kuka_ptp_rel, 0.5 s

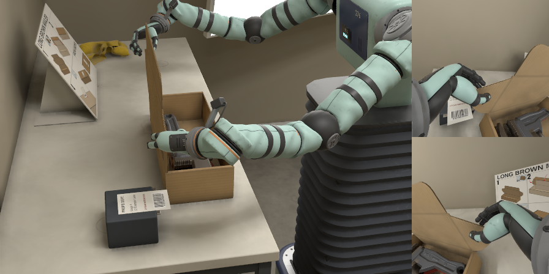R joints 45 36 2 70 105 -76 42, 638 -240 218, 0 88 -47, 100 0 0, 23, tips 13 22 104, 18 57 105, 3 59 105. L joints 54 22 40 60 90 -109 40, 637 307 217, 0 -88 -48, -100 -1 0, 19, tips 13 -24 104, 18 -55 105, 4 -57 105. Torso joints 260. Base. Camera 737 1371 818, -15 -86 -49, -98 17 0

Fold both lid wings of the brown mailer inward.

R: PTP_REL {A1 -0.38, A2 -0.69, A3 -0.48, A4 0.79, A5 -1.00, A6 0.90, A7 0.26}
R: GRIP(7.6)
R: SET_thumb({thumb_x 0.1, thumb_y 7.7, thumb_z 0.0})
R: SET_index({index_x 0.0, index_y -8.0, index_z 0.7})
R: SET_middle({middle_x -0.2, middle_y -8.2, middle_z 0.7})
L: PTP_REL {A1 -0.27, A2 -1.59, A3 0.49, A4 1.31, A5 -1.16, A6 0.03, A7 0.10}
L: GRIP(8.9)
L: SET_thumb({thumb_x -0.8, thumb_y 2.9, thumb_z 2.5})
L: SET_index({index_x 0.0, index_y 0.9, index_z 2.3})
L: SET_middle({middle_x 0.0, middle_y 4.8, middle_z 1.8})
